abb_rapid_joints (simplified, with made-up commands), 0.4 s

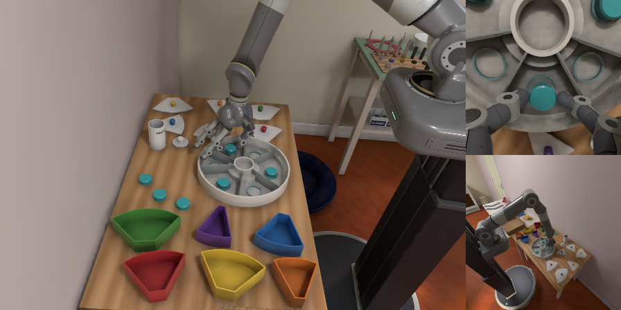R joints 16 58 2 106 -3 17 -53, 553 -112 51, 4 2 -100, 84 55 5, 37, tips 0 -32 176, 30 112 167, 0 28 178, -30 112 166. Torso joints 917. Camera 493 829 812, 4 -76 -65, -99 -13 9
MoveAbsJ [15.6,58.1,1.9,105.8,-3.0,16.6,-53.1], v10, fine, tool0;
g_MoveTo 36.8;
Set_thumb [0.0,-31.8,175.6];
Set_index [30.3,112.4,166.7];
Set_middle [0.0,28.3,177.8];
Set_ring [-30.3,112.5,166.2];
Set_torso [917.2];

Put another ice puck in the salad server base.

MoveAbsJ [15.6,58.6,2.0,105.5,-2.9,16.1,-53.0], v20, fine, tool0;
g_MoveTo 41.2;
Set_thumb [0.0,-33.8,175.6];
Set_index [30.3,112.0,166.9];
Set_middle [0.0,30.7,178.0];
Set_ring [-30.3,112.2,166.4];
